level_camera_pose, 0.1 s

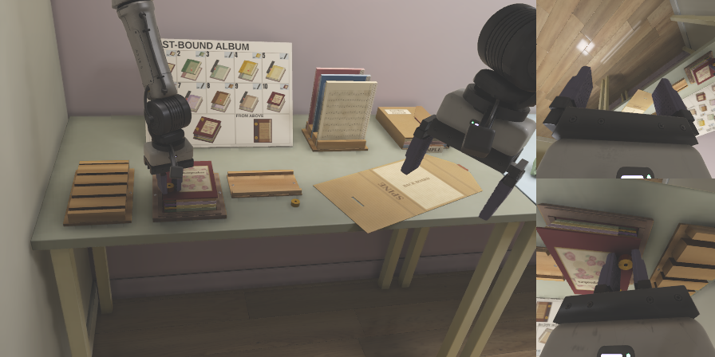R -166 621 900, 0 100 0, -87 0 -48, 21. L 251 304 488, -17 99 -2, -76 -12 64, 94. Base. Camera 693, 5 54 84, 100 -9 0
R458655475500600500413500452021 L563576372483599498424488564094 B500500500

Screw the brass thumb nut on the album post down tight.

R458655475500600500420500440016
